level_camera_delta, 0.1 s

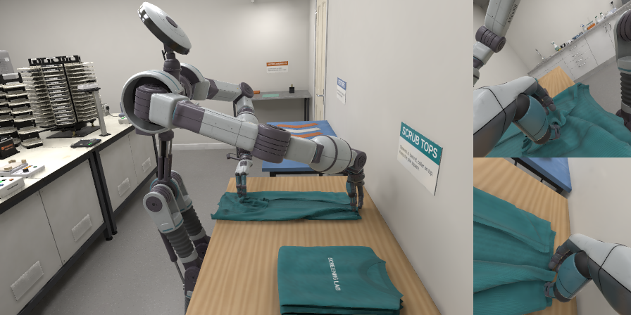R 486 725 1241, -1 96 -29, 52 25 82, 34, tips 21 31 153, 30 85 154, 6 86 154. L -21 701 1389, -3 94 -35, 8 35 93, 35, tips 22 -30 153, 30 -85 154, 6 -85 154. Base. Camera 763, -2 35 94, 100 7 0

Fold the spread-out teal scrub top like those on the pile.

R497475504502502500501t500500500i500500500m500500500 L505477515501499500499t500501500i500499500m500500500 B500500500
